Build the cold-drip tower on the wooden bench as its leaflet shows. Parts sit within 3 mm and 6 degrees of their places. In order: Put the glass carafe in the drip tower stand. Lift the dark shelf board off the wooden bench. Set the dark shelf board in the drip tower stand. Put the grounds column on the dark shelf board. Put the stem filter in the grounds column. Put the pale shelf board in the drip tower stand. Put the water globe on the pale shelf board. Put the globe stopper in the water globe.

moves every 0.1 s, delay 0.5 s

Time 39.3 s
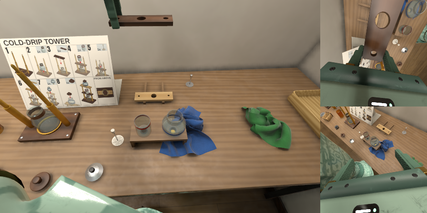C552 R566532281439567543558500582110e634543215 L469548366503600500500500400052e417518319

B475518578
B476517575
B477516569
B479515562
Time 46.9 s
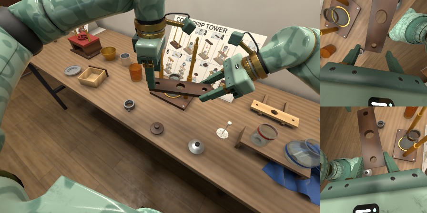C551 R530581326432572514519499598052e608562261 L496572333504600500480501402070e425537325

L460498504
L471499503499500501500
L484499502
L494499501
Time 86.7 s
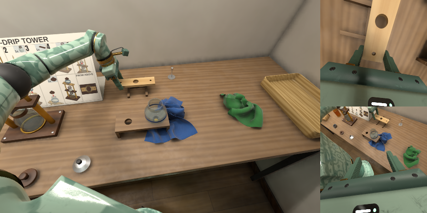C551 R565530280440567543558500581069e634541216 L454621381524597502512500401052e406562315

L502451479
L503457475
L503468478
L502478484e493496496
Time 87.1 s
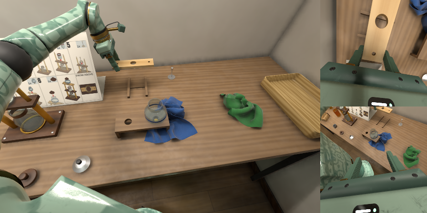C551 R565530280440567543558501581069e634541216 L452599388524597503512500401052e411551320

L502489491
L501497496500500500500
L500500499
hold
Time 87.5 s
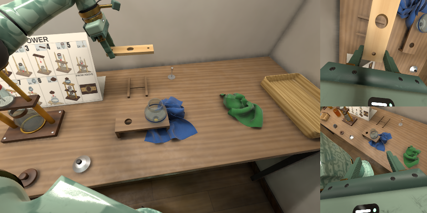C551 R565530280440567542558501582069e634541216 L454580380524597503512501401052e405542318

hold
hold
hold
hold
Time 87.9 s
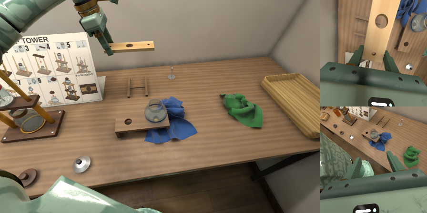C551 R565530280440567542558501581069e634541216 L454576377524597503512500401052e403541316

L500500500
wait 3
B500501500
B498503500
L500499500 B496507500
B494511500
B492515500
B490518500
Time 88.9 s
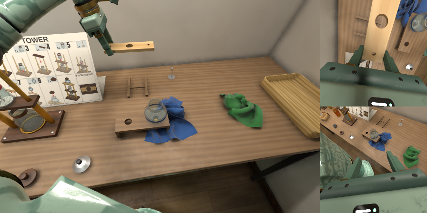C551 R565530280440567543558501581069e634541216 L454576377524597503512500401052e403541316

B488522500
B486526500
B484529500
B483531500
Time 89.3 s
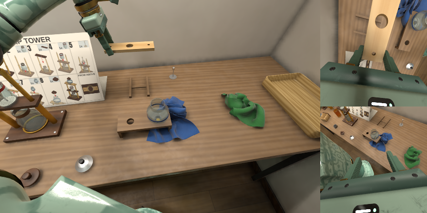C551 R565530280440567543558501582069e634541216 L454576377524597503512500401052e403541317

B481534500
L500499499 B479538500
B478540500
B477542500
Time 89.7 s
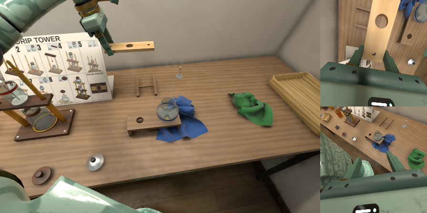C551 R565530280440567542558501581069e633541216 L454576377524597503512500401052e403541317

B476544500
B475545500
B474546500
B474548500
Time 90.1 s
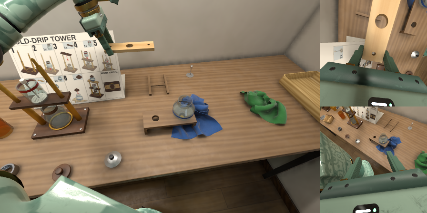C551 R565530280439567542558501581069e633541216 L454576377523597503512500401052e403541316

B474549501
B473549501
B473549500
B473548500
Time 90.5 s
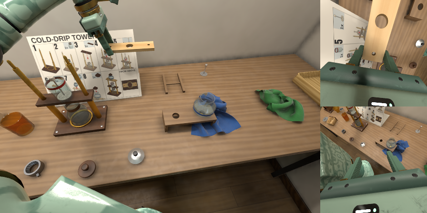C551 R565530280440567542558501581069e634541216 L454576377524597503512500401052e403541316

B473548500
B474547500
B475546500
B475545500
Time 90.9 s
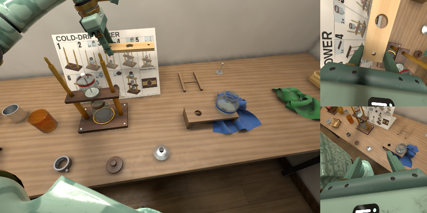C552 R565530280440567542558501581069e634541215 L454576377524597503512500401052e403541316

B476543500
B478541500
B479539500
B480536500
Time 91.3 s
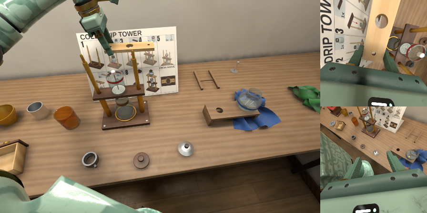C551 R565530280440567543558500581069e634541216 L454576377524597503512500401052e403541317

B482533500
B483531500
B485528500
B487524501
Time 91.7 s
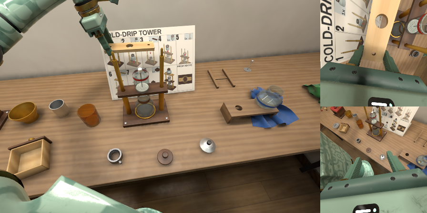C551 R565530280440567543558500581069e634541216 L454576377524597503512500401052e403541317

B488521501
B490517500
B493513499
B495509500
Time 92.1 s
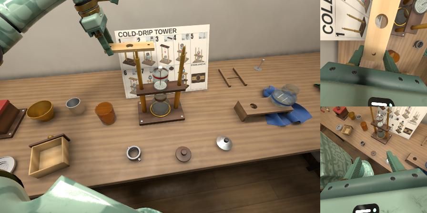C551 R565530280440567543558500581069e634541216 L454576377524597503512500401052e403541317

B497506500
hold
hold
hold
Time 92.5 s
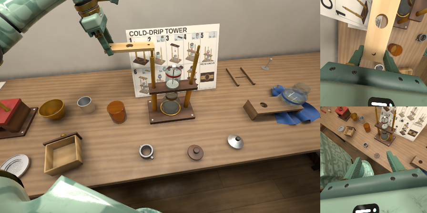C551 R565530280440568543558500581069e634541216 L454576377524597503512500401052e403541317

L508493494
L516487488
L527479482500499500500
L535474478
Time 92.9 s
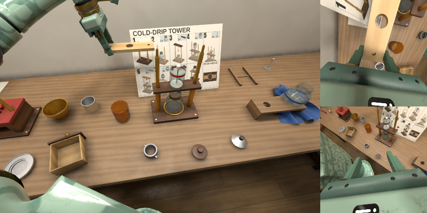C551 R565530280440567543558500581069e634541216 L454576377524597503512500401052e403541317

L538472475
L539471474499499500500
L540471474
L540472474
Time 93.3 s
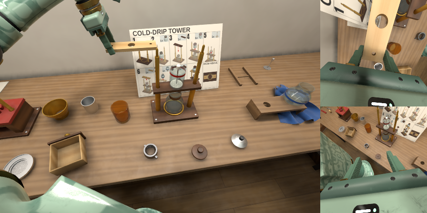C551 R565530280440567543558501581069e634541216 L458574375524597503512500401052e404541317

L540474474
L539478475500499499500
L534490478
L526502482500499500500
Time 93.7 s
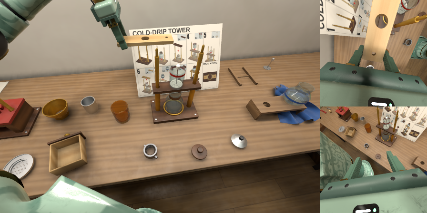C551 R565530280440567542558501581069e634541216 L473562365523597503513500401052e409536319

L516510489e510512504
L509512494
L504509497
L501503499
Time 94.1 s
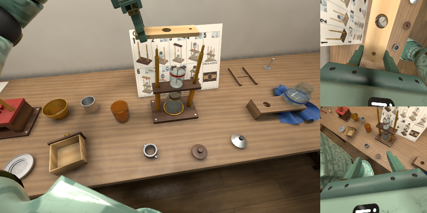C551 R565530280440567543558501581069e634541216 L490552354523597503514500401052e419530323

hold
hold
hold
hold
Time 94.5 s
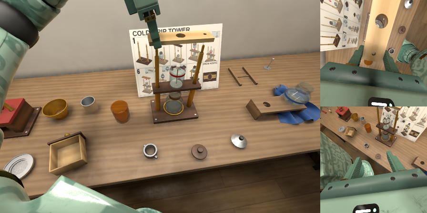C551 R565530280440567542558501581069e634541216 L498555349523597503515500401052e424533325

L499499499
hold
hold
L499499500
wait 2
L500503499500500499500
L501506499
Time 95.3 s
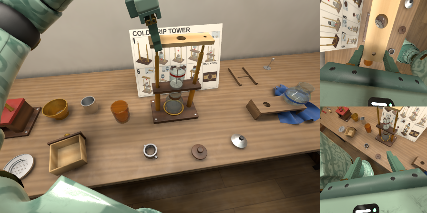C551 R565530280440567543558501581069e634541216 L498556349523597503515500401052e424534325

L501507499500500499500
L500507499
L500508499500500499500
L500508499
L500509499
L500509500
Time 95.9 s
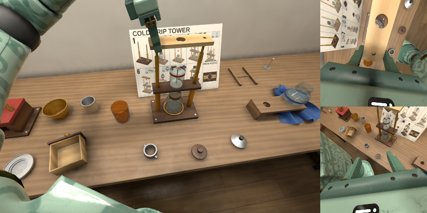C551 R565530280440567543558501581069e634541216 L499557349524597503515500401052e424535325

L500507500
L499506500
L499506499
L500505499
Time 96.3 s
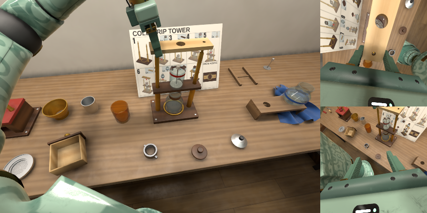C551 R565530280440567543558501581069e634541216 L499560349525597503515499401052e423538325

L500503500
hold
hold
R507506505500503500515 L500500499500500500517
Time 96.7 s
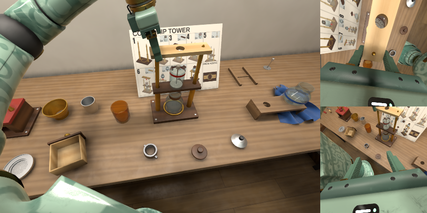C551 R565530280440567543558501581069e634541216 L499564349525597503515499401052e422540325

R515512512500506500500 L499498499
R524519520501510500500 L497490499
R530524525501513500500 L495481499
R534528527501514500500 L490477497
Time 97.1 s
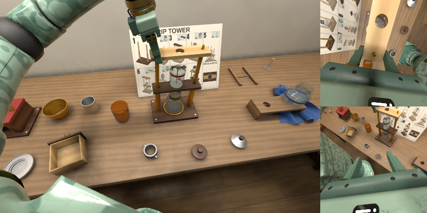C551 R565530280440567543558501581069e634541216 L499566349525597503515499401052e422541325

R535529528501515500500 L485479494
R535529529502515500500 L476489490
R536528529502515500500 L467500485
R536529529501515500500 L460508481
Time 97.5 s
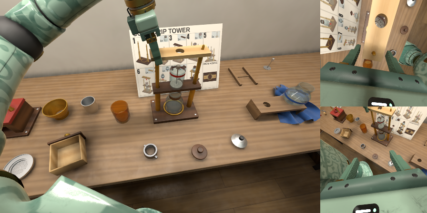C551 R571535285443567548564500577084e634543212 L498564348525597503515499401069e422540324

R536529529501515500500 L456511480
R536529528501515500500 L455513479
R536528528502516500500 L456512478
R536528528502516500500 L459511479
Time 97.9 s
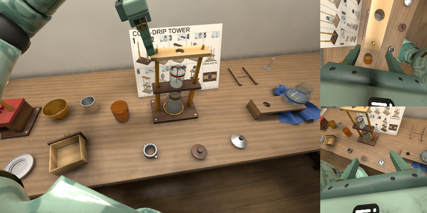C551 R586547297454566559579500562084e634546206 L492556346525597503515500401069e417536323

R537529528501515499500 L462510482
R537529529501515500500 L471508486
R537529529502515500500 L481505491
R537529528502516500500 L491502495
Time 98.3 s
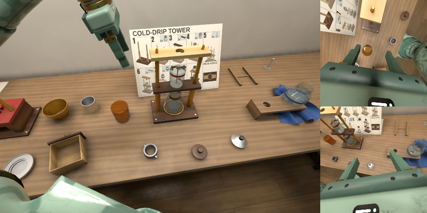C551 R601560310466565568590500544084e634550206 L474561338525597504515500401069e399540314

R537529528501516500500
R537528528501515500500
R536528527502515499500
R530526526502512499500 L499500500
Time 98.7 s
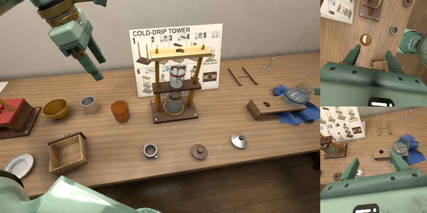C551 R616572322482564575597500524084e633556211 L459565331525597504515500401069e385541302

R521522524501509500500
R513518522501506500500
R507514518
R503507510
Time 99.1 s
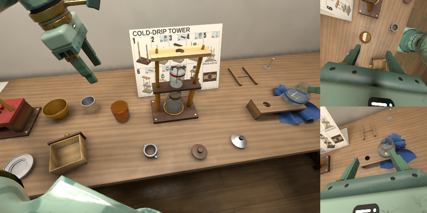C551 R632584334498563578600500503084e630562219 L456565330525597503515499401069e382541299

hold
hold
R499499500
R499500502
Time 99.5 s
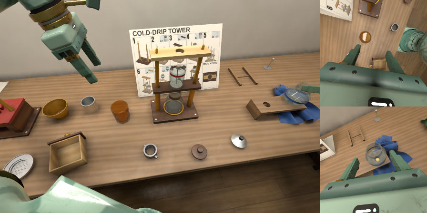C551 R641595344508562578599501490084e626568229 L456566330525597503515499401069e382541299

R499503507
R500506511
R500508514
R500508513
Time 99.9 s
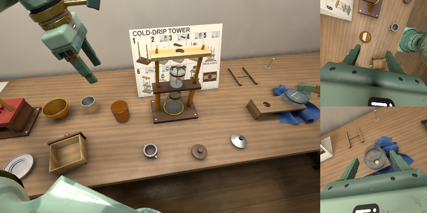C551 R642597347509561578599500489084e625569232 L456565330525597503515499401069e382541299

R500507512
R501506509
R501504505
hold
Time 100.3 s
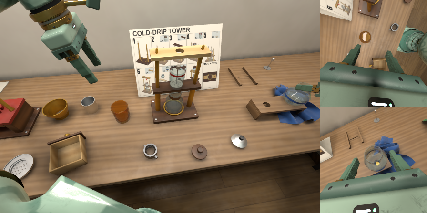C551 R642598349509561578599500489084e624569235 L456566330525597503515499401069e382541299

hold
R500499499500501500460
R500499500499501500460
R499499500500500500460
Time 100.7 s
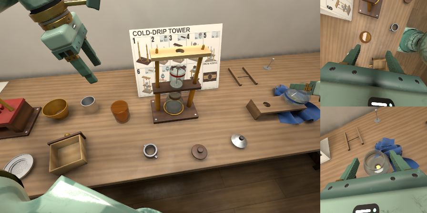C551 R642602355509561578599500489084e621570240 L456566330525597503515499401069e382541299

R499499500500500500460
R500499499500500500490
R500499499500500500490
R500499499500500500490
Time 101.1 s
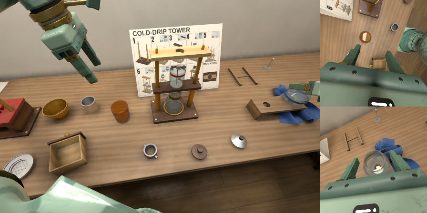C551 R642602355509561578599500488082e620570241 L456566330525597503515499401069e382541299

hold
hold
hold
hold
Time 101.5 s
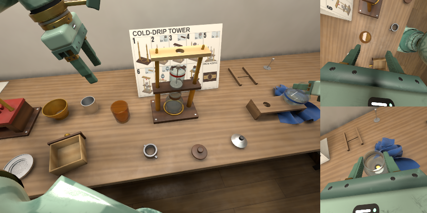C551 R642602355509562578599500488052e620570241 L456566330525597503515499401069e382541299

R500490500
R500479499
R500472499
R500473497
R500480489500498500500
R500486480500497500500
R490488476500495500500
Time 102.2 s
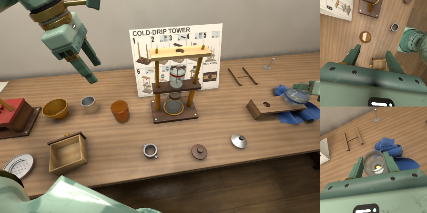C551 R642601355509562578599500488052e620570241 L456566330525597503515499401069e382541299

R478485478500494500500 L500499499
R463482482500493500500
R454477487500492500500
R449475489500492500500
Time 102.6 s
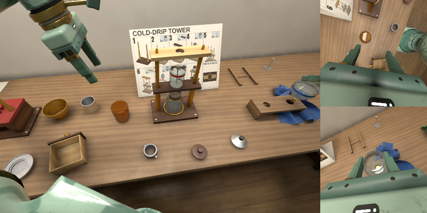C552 R642591353509562578599500489052e623565239 L456566330525597503515499401069e383541299

R448474491500492500500
R448474492500492500500
R448474492500492501500
R448474492500492501500
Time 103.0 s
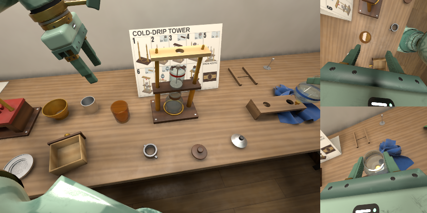C551 R634585344503562578600500496052e627564230 L456565330525597503515499401069e382541299

R448474492500492500500
R448474492500492500500
R448474492500492500500
R448473492500492501500
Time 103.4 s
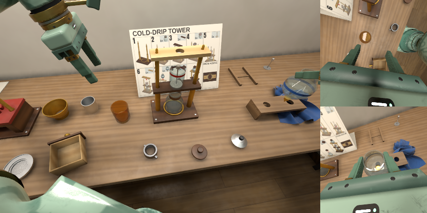C551 R613574340495562578600499507052e629561228 L456565330525597503515499401069e382541299

R449473492500493500500
R449474492500493500500
R449474492500492500500
R449474492500492501500
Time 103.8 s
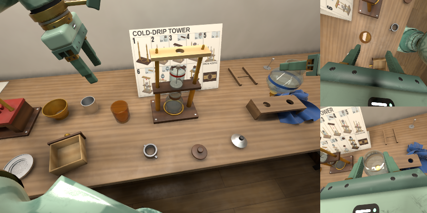C551 R592564337486562577598499518052e628557233 L456565330525597503515499401069e383541299

R449474491500493500500
R449474491501493500500
R449473492501492500500
R450474493500492500500
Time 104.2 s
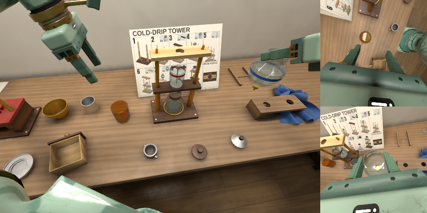C551 R570553334479562575596499528052e624552243 L456565330525597503515499401069e383541299

R450474495500493500500
R451475502500492501500
R453477512500491501500
R463483528501491500500
